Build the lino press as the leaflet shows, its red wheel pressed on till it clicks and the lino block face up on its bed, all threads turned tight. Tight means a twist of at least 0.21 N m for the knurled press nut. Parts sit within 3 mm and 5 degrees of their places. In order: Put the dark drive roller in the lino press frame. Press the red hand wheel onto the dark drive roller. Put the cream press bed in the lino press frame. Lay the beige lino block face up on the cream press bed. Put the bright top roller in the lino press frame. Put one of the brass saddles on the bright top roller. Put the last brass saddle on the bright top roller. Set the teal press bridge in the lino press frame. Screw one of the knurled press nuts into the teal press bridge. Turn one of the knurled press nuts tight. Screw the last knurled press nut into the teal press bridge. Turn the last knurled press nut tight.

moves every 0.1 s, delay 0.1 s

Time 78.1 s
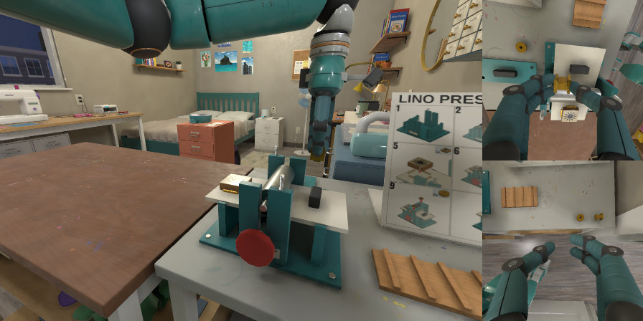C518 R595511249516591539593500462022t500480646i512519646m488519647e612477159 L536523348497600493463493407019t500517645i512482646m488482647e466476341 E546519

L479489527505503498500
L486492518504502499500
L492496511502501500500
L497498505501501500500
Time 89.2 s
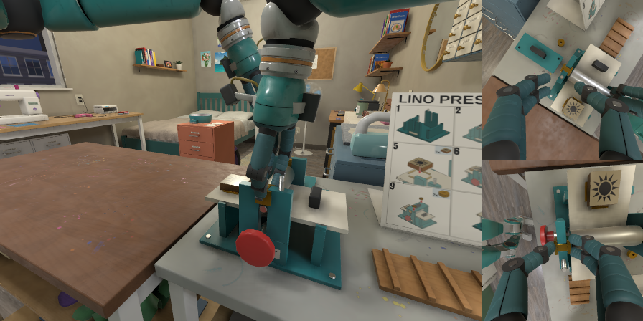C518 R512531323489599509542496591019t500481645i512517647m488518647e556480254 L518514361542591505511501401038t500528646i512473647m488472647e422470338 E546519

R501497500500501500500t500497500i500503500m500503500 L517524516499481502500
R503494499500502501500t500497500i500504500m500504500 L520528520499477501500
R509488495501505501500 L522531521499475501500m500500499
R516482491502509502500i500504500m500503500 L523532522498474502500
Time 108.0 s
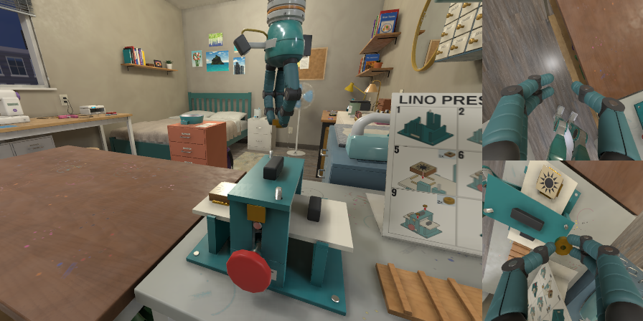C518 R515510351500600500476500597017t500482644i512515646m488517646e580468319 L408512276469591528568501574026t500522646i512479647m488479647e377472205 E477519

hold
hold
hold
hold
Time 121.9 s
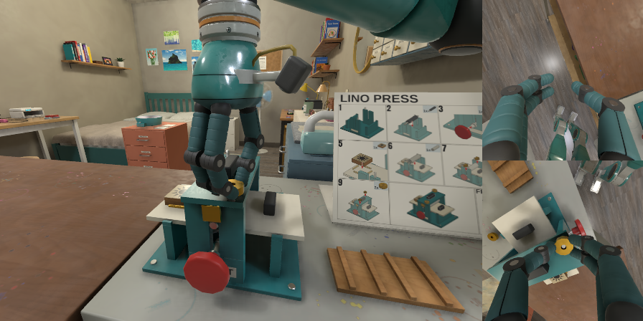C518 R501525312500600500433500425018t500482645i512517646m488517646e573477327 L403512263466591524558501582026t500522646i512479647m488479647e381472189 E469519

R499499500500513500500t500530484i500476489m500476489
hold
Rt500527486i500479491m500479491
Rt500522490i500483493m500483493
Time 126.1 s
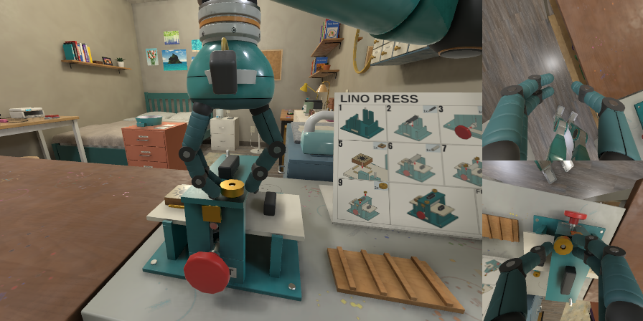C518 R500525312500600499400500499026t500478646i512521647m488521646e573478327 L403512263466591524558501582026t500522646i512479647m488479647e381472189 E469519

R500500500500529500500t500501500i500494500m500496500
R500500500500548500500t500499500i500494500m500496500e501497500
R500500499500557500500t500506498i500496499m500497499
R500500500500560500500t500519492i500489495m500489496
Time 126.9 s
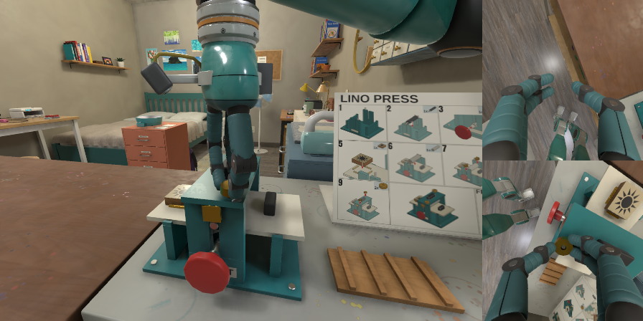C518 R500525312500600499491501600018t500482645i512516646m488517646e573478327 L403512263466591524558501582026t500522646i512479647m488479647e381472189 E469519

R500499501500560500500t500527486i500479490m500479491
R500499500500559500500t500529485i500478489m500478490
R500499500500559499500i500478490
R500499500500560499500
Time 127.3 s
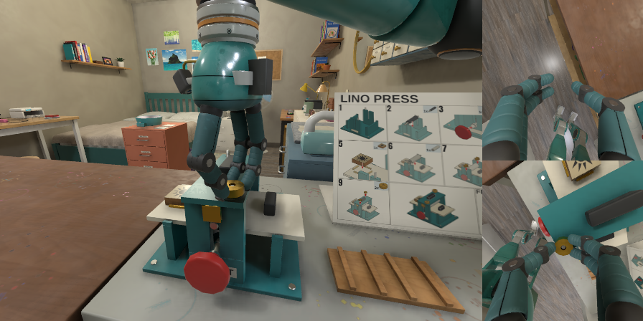C518 R500525312500600499563501578017t500482645i512516646m488517646e573478327 L403512263466591524558501582026t500522646i512479647m488479647e381472189 E469519

R500499500500559500500
R500499500500559500500t500526487i500479491m500480492e501497500
R500499500500559500500t500520491i500484493m500484494
R500499500500559499500m500485494
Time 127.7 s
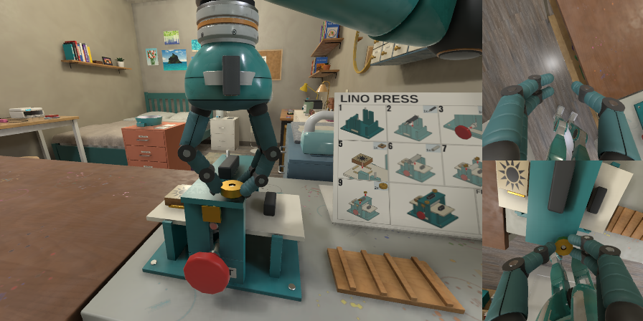C518 R500525312500600499600500501018t500482645i512516646m488517646e573478327 L403512263466591524558501582026t500522646i512479647m488479647e381472189 E469519

R500499500500559499500
R500499500500559500500
R500499500501559500500t500523489i500481492m500482493
R500499500501559500500t500526488i500479491m500480492
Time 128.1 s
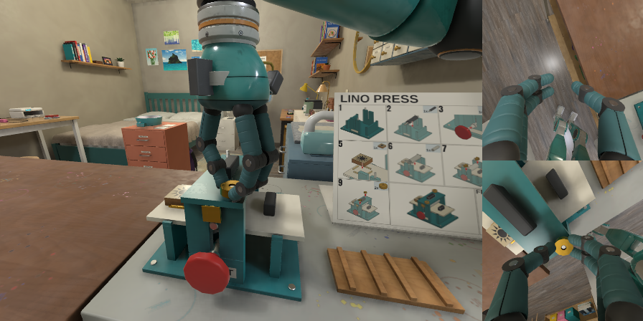C518 R500525312500600499555500417018t500482645i512516646m488518646e573478327 L403512263466591524558501582026t500522646i512479647m488479647e381472189 E469519

R500499500500559500500t500525488i500480491
R500499500500560500500i500479491
R500499499500559499500t500528485i500477489m500477490
R499499500500559500500
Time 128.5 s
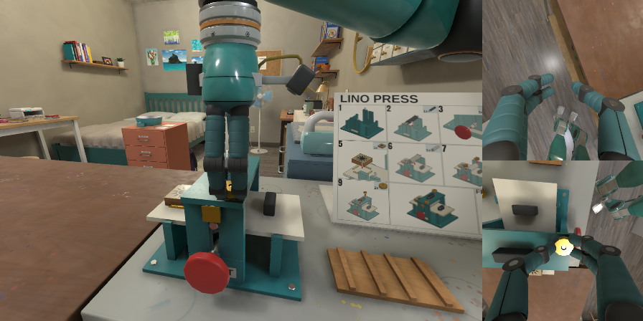C518 R501525312500600500482499402018t500482645i512516646m488518646e573479327 L403512263466591524558501582026t500522646i512479647m488479647e381472189 E469519

R499499500500559500500t500526487i500479490m500479491
R499499500500555500500i500478490e500497500
R499499500500535500500t500528485i500477489m500477490
R499499500500513500500
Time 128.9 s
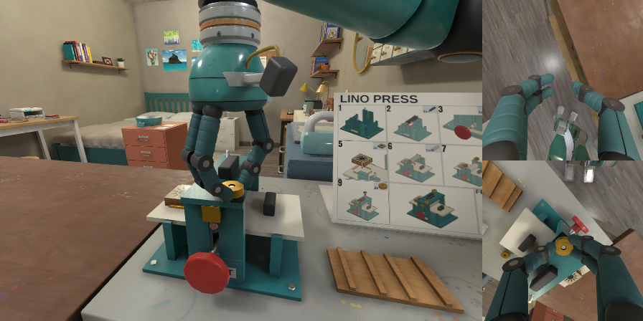C518 R501526312500600499416499445017t500482645i512516646m488517646e573479327 L403512263466591524558501582026t500522646i512479647m488479647e381472189 E469519

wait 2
R499498501t500522490i500483493m500483493
R499497501t500508497i500494498m500494498
R499497501500496500500t500499500i500501500m500501500
R499496501500489500500t500498500i500502500m500502500
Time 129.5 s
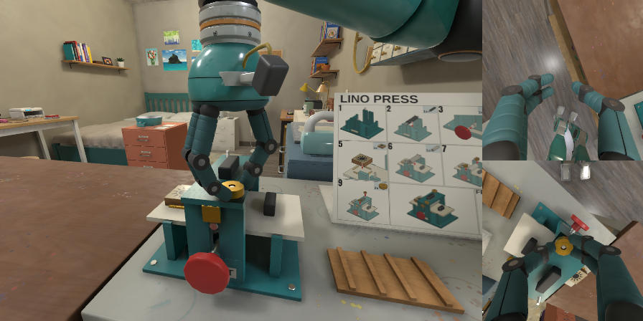C518 R501525312500600499415499448020t500481645i512517647m488518646e573479327 L403512263466591524558501582026t500522646i512479647m488479647e381472189 E469519

R499495501500470501500t500497500i500503500m500503500
R500496501500451501500t500497500i500503500m500504500
R500499500500442500500t500495500i500506500m500505500
R500500500500441500500t500496500i500505500
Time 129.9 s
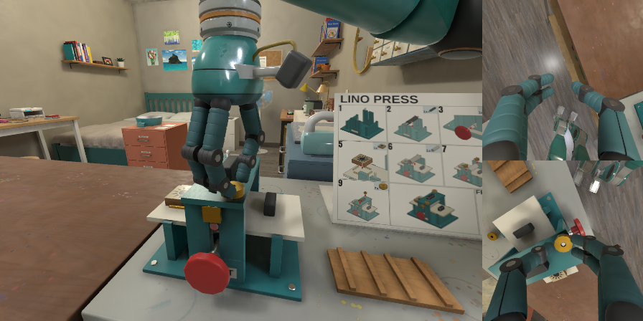C518 R500524312500600499461499408028t500477645i512521647m488522646e573478327 L403513263466591524558501582026t500522646i512479647m488479647e381472189 E469519

R500500500500441500500
R500500500500441500500
R499500500500440500500
R499500500500440501500
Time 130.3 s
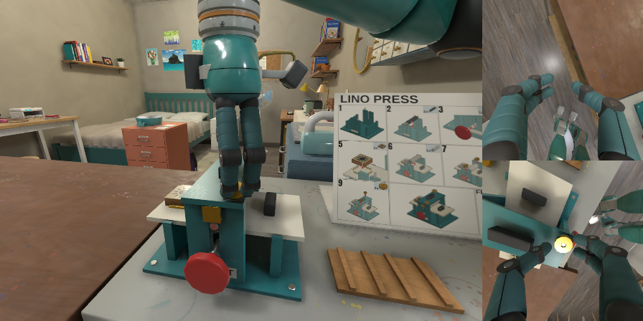C518 R500524312500600499537499407033t500474645i512525647m488524646e573478327 L403513263466591524558501582026t500522646i512479647m488479647e381472189 E469519

R500500499500441501500
R500500499500441500500
R500500499500441500500
R500500499500440500500
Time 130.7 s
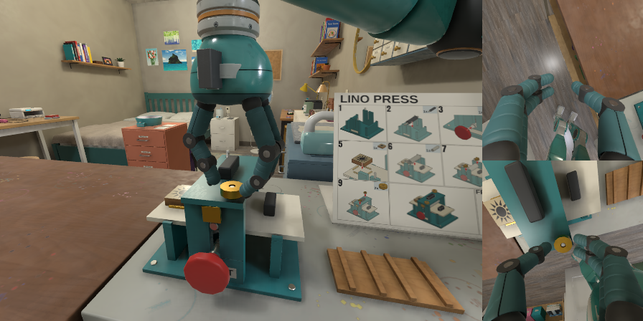C518 R500524312500600499598500480033t500474645i512525647m488524646e573478327 L403512263466591524558501582026t500522646i512479647m488479647e381472189 E469519

R500500500500440500500
R500500500500441500500
R500500499499441501500
R500500499499440501500
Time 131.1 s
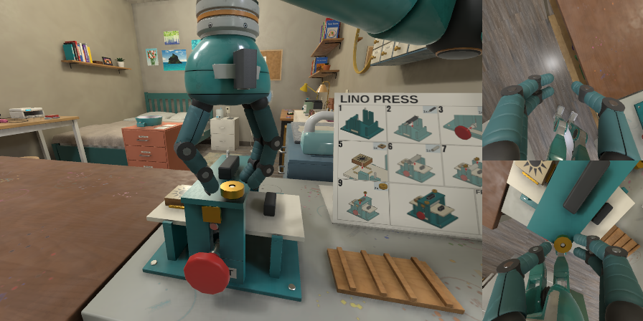C518 R500524312500600499584500554033t500474645i512525647m488524646e572478327 L403512263466591524558501582026t500522646i512479647m488479647e381472189 E469519

R501500500500440500500
R501500500500440500500
R500501500500441500500
R500502500500441501500
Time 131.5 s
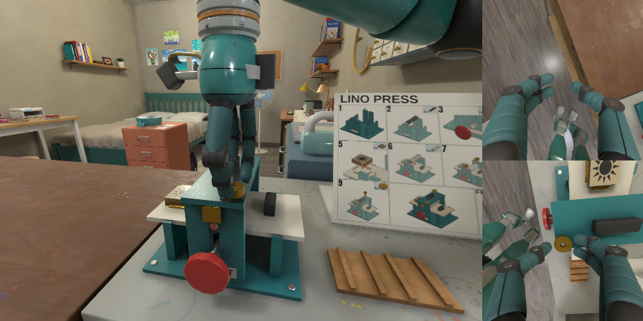C518 R500524312500600499511501599033t500474645i512525647m488525646e573478327 L403512263466591524558501582026t500522646i512479647m488479647e381472189 E469519

R501503500500441501500
R501503500500445500500
R501503500500465500500
R500501500500487500500
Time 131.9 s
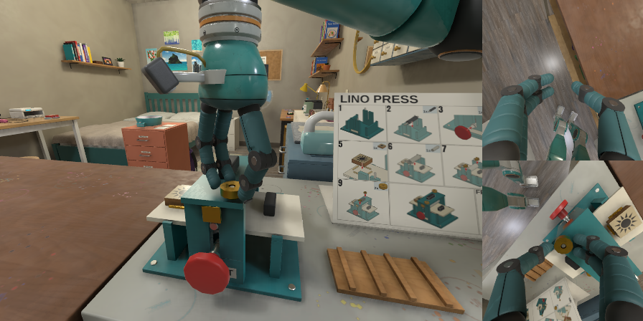C518 R501525312500600499435500576033t500474645i512525647m488525646e573478327 L403512263466591524558501582026t500522646i512479647m488479647e381472189 E469519

hold
hold
R500500500500502500500t500503500i500496500m500497500
R500500501500505500500t500504500i500495500m500496500
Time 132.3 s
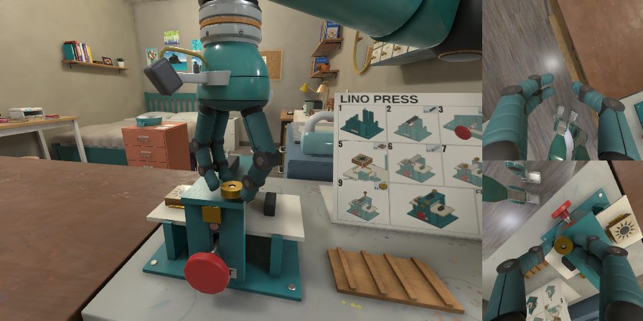C518 R501525312500600499433500574032t500475645i512524647m488524646e573479327 L403512263466591524558501582026t500522646i512479647m488479647e381472189 E469519

R500500501500507500500i500495500
R500500500500511500500t500504501i500495500m500496501
R500500500500527500500t500504501i500495500m500496501
R500500500500544500500t500504500i500495500m500496500
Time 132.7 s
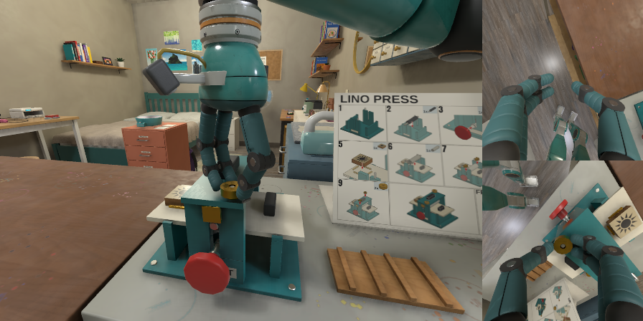C518 R501525312499600499451500587023t500479646i512519647m488520647e573479327 L403512263466591524558501582026t500522646i512479647m488479647e381472189 E469519

R500500500500553499500t500500499i500501500m500495500e499497501
R500500500500554499500i500501499m500494499
R500500500500554500500t500508498i500494498m500496499
R499500500500555500500t500519493i500484495m500489495
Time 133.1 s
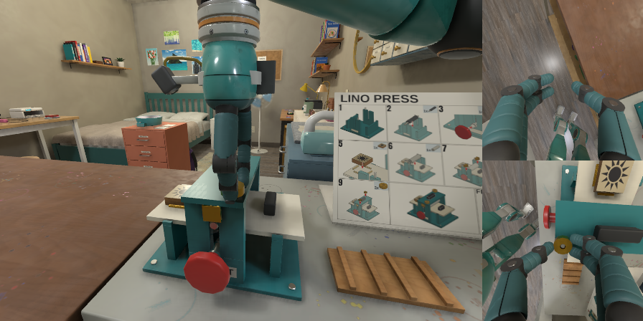C518 R501525312500600499518501598023t500478645i512519647m488517647e573478327 L403512263466591524558501582026t500522646i512479647m488479647e381472189 E469519

R499500500500555500500t500522492i500483495m500488495
R499500501501555500500t500522490i500482493m500486494
R499500501501555500500t500523490i500481493m500485494
R499500501500555500500t500524489i500480492m500484493
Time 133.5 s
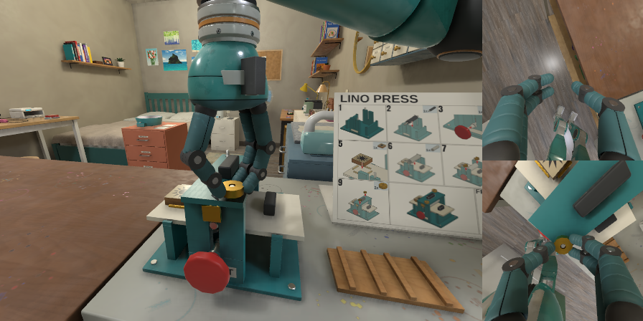C518 R500525312500600499589501545019t500481645i512518647m488516646e573479327 L403512263466591524558501582026t500522646i512479647m488479647e381472189 E469519

R500500502500555500500t500527487i500477490m500481492
R500500502500553499500t500529485i500475489m500479491
R500499502500544499500t500531484i500474488m500478490
R500499502500532500500
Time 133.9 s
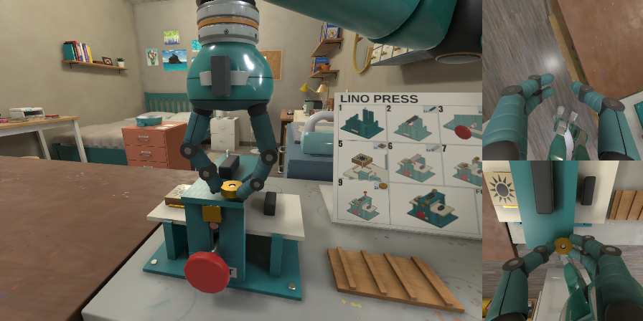C518 R500525312500600499598500479018t500481645i512518647m488516646e573479327 L403512263466591524558501582026t500522646i512479647m488479647e381472189 E469519

R501499502500517500500
R501499501500506500500
hold
hold
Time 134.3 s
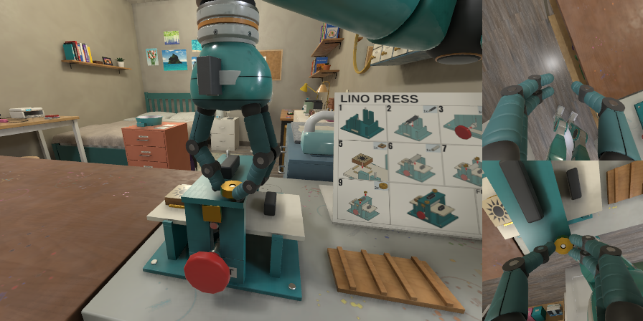C518 R500525312500600499591500458018t500481645i512518647m488516646e573479327 L403512263466591524558501582026t500522646i512479647m488479647e381472189 E469519

R501499502501515500500
R501499502501528500500
R501499501500521500500
R501499501500508500500
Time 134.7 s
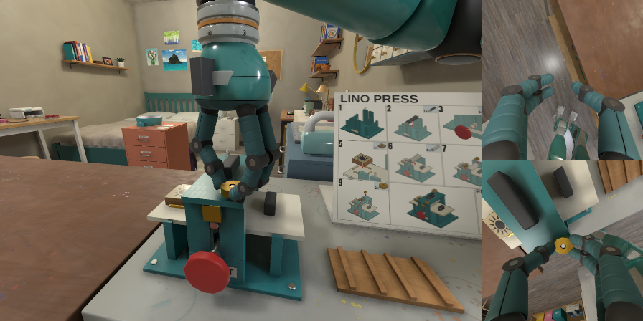C518 R500525312499600499578500437018t500481645i512518647m488516646e573480327 L403512263466591524558501582026t500522646i512479647m488479647e381472189 E469519

hold
hold
R501499502500516500500
R501499502500529499500
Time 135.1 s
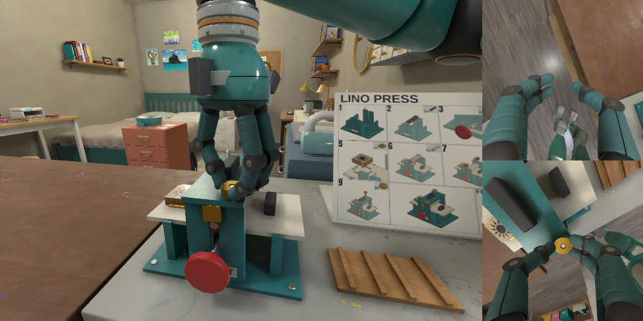C518 R500525312499600499574500433018t500481645i512518647m488516646e573480327 L403512263466591524558501582026t500522646i512479647m488479647e381472189 E469519

R501499501500522499500
hold
hold
hold
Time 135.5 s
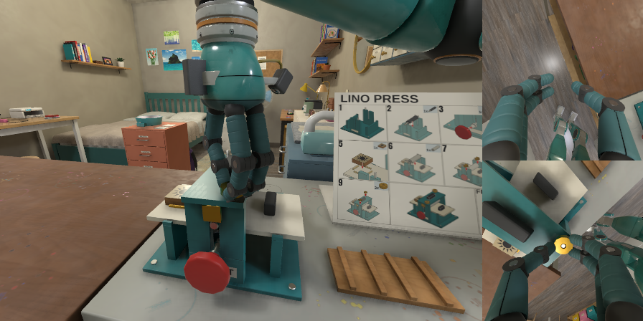C518 R500525312500600499555499417018t500481645i512518647m488516646e572480327 L403512263466591524558501582026t500522646i512479647m488479647e381472189 E469519

R502499501500516500500
R502499501500528500500
R502499501500521500500
hold
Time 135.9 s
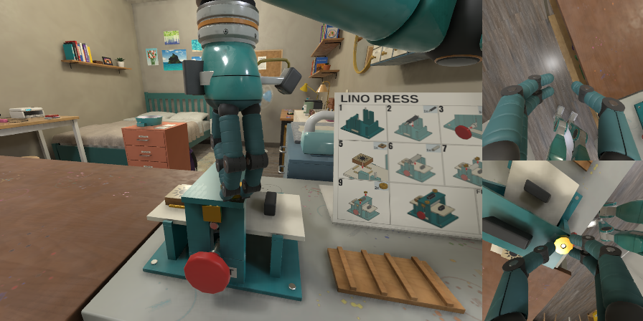C518 R500525312500600499533499406018t500481645i512518647m488516646e573480327 L403512263466591524558501582026t500522646i512479647m488479647e381472189 E469519

hold
R502499501500494500500t500532482i500472487m500475488
R502499501500484500500t500534480i500470485m500474487
R501499500500471500500t500535480m500473487
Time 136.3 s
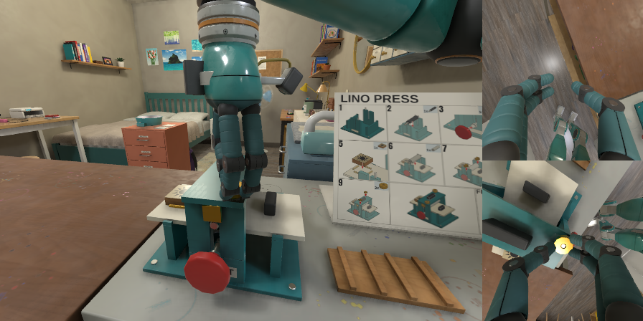C518 R500525312499600499539499408018t500482645i512518647m488516646e573480327 L403512263466591524558501582026t500522646i512479647m488479647e381472189 E469519

R501499501500459500500i500469485m500474487
R501499501500449500500
R502499501501443500500
R502499501501441500500
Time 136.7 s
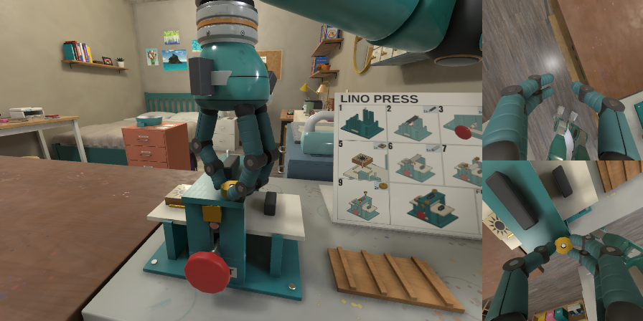C518 R500525312500600499585499448017t500482645i512518647m488514646e572480327 L403512263466591524558501582026t500522646i512479647m488479647e381472189 E469519

R501499501500447500500
R501499502500479500500e502495500
R501499502500513500500
R501499502500529500500
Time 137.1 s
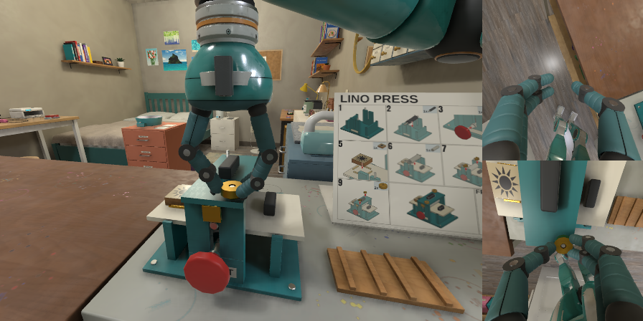C518 R500525312500600499599500488017t500482645i512518647m488514646e572479327 L403512263466591524558501582026t500522646i512479647m488479647e381472189 E469519

R501499502500533500500
R501499502500534500500
R501499502501534500500
R501499502501529500500
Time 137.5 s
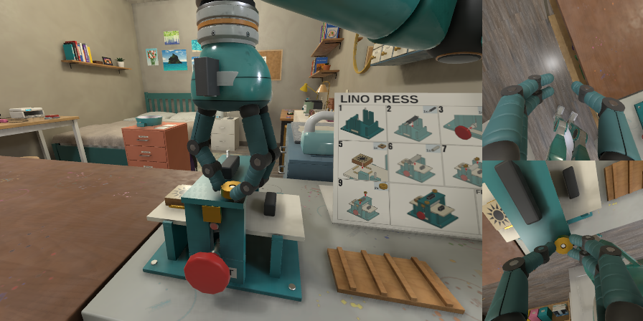C518 R500525312500600499585500447017t500482645i512518647m488515646e573479327 L403512263466591524558501582026t500522646i512479647m488479647e381472189 E469519

R501499502500523500500
R501499502500514500500
hold
hold
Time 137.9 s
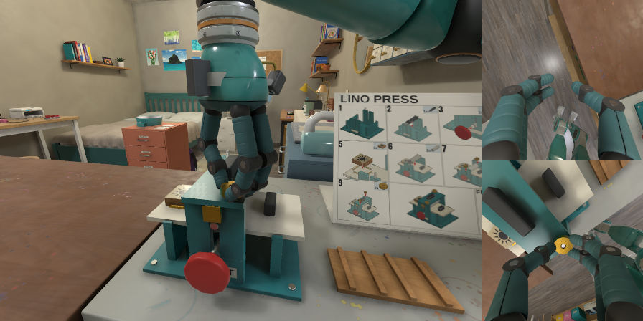C518 R500525312499600499568500426017t500482645i512518647m488515646e573479327 L403512263466591524558501582026t500522646i512479647m488479647e381472189 E469519

R501499501500493500500
R501499501500483500500
R501499501500470500500
R501499501500458500500
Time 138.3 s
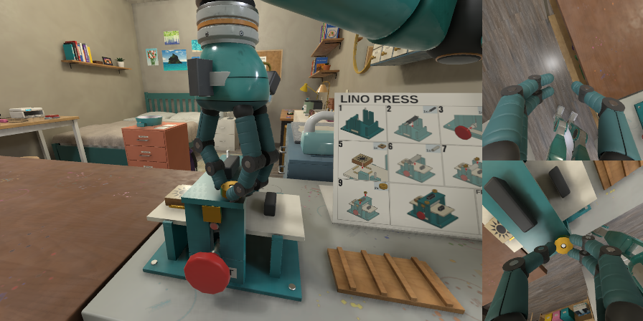C518 R500525312500600499583500444017t500482645i512518647m488514646e573479327 L403512263466591524558501582026t500522646i512479647m488479647e381472189 E469519

R501499501500448500500
R501499501500443500500
R501499501500441500500
R501499502500449501500
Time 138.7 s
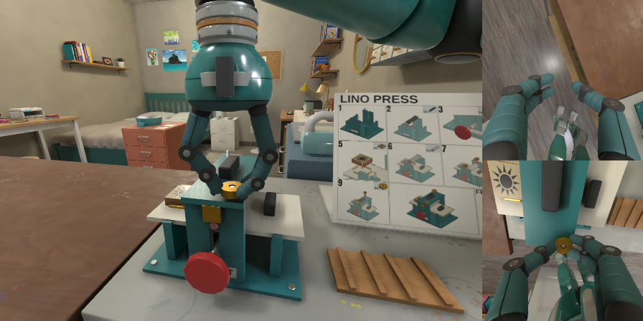C518 R500525312500600499600500509017t500482645i512518647m488514646e572479327 L403512263466591524558501582026t500522646i512479647m488479647e381472189 E469519

R500499502500485501500
R500499502500523500500
R500499502500541499500
R500499502500545500500
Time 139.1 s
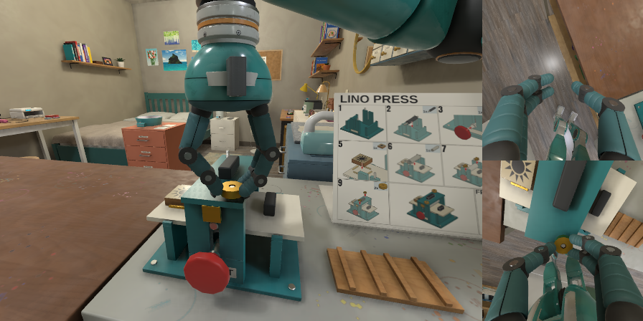C518 R500525312500600499599500515017t500482645i512518647m488514646e573479327 L403512263466591524558501582026t500522646i512479647m488479647e381472189 E469519

R500499502501546500500
R501499502501545500500t500534481i500469484
R501499502500536500500
R501499502500525500500
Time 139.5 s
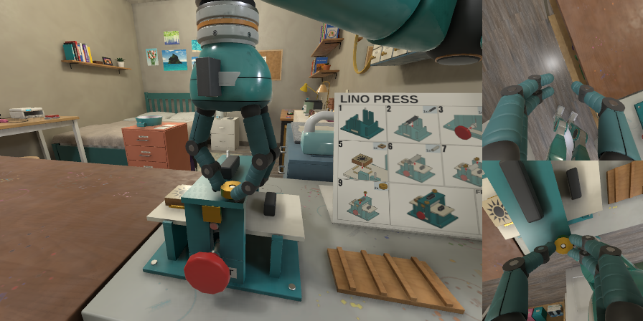C518 R500525312499600499588500452017t500482645i512517646m488514646e573480327 L403512263466591524558501582026t500522646i512479647m488479647e381472189 E469519

R501499502500514500500
hold
hold
R501499501500493500500
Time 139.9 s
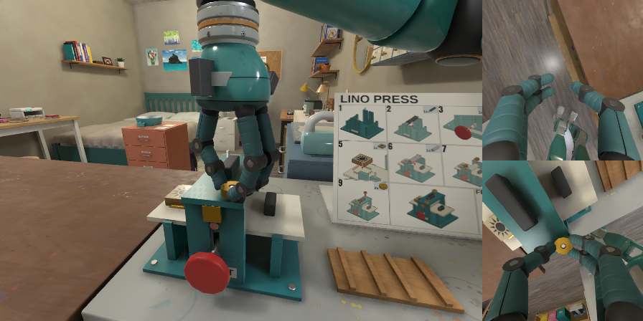C518 R500525312499600499578500438017t500482645i512517646m488515646e573480327 L403512263466591524558501582026t500522646i512479647m488479647e381472189 E469519

R501499501500483500500
R501499501500470500500
R501499501500458500500
R501499501500448500500
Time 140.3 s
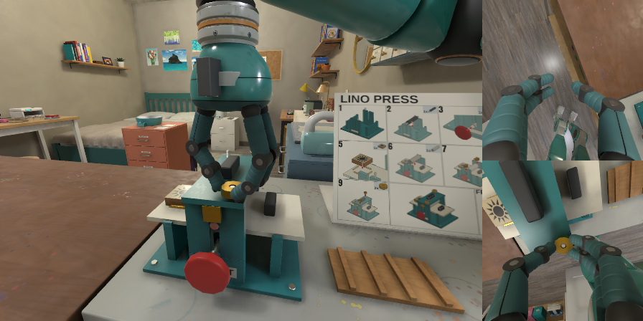C518 R500525312500600499594500465017t500482645i512518646m488514646e573480327 L403512263466591524558501582026t500522646i512479647m488479647e381472189 E469519

R501499501500442500500
R501499501500441500500
R500499502500449501500
R500499502500485501500
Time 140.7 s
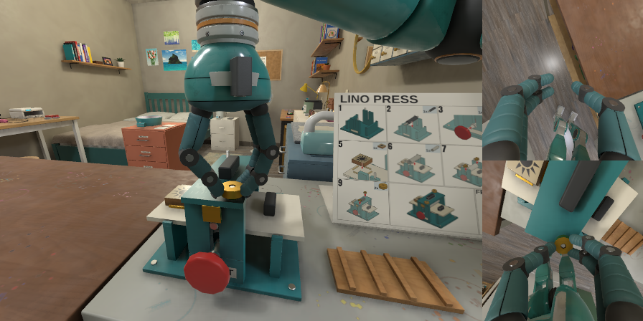C518 R500525311500600499586501550017t500482645i512517646m488514646e572479327 L403512263466591524558501582026t500522646i512479647m488479647e381472189 E469519

R500499502501522500500
R499499502501541500500e500496500
R500499502500546500500
R500499502500546500500
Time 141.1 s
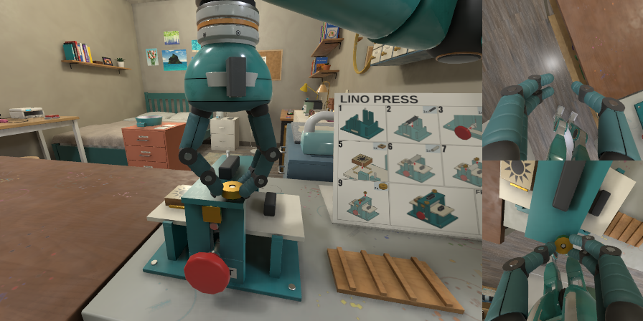C518 R500526312500600499599500514017t500482645i512517646m488514646e573479327 L403512263466591524558501582026t500522646i512479647m488479647e381472189 E469519

R500499502500544500500
R501499502500536500500
R501499502500525500500
R501499502500514499500
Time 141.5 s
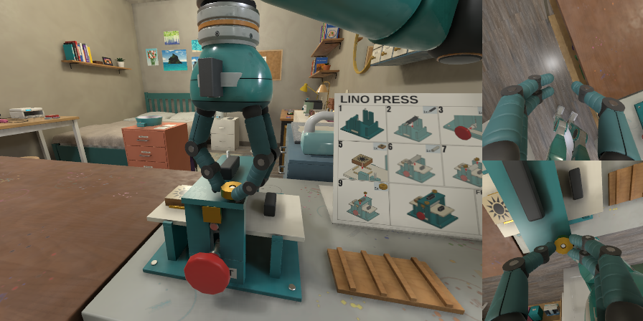C518 R500526312499600499589500454017t500482645i512517646m488514646e573479327 L403513263466591524558501582026t500522646i512479647m488479647e381472189 E469519

hold
hold
R501499502501515500500t500533481m500476488
R501499502501528500500t500532483i500470485m500477489
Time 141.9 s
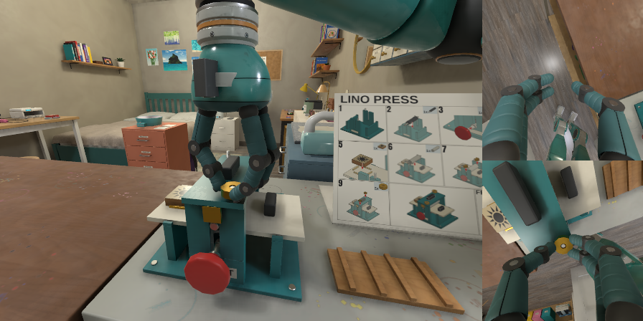C518 R500526312500600499585500448017t500482645i512517646m488514646e573479327 L403513263466591524558501582026t500522646i512479647m488479647e381472189 E469519

R501499502500521500500t500531483i500471485m500478489
Rt500530484i500471486m500478490
hold
hold
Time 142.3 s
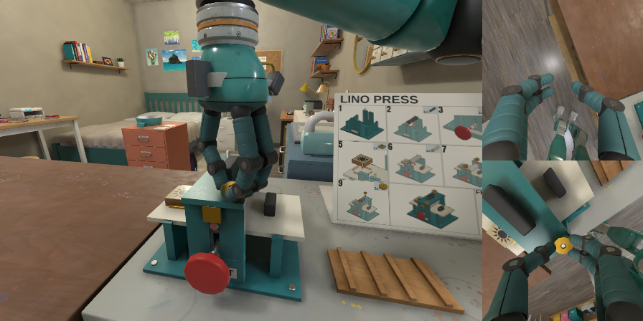C518 R500526312500600499570500428017t500482645i512518646m488515646e573480327 L403513263466591524558501582026t500522646i512479647m488479647e381472189 E469519

R502499501500516500500t500529485i500472486m500479490
R502499501500529500500
R502499501500521499500
hold
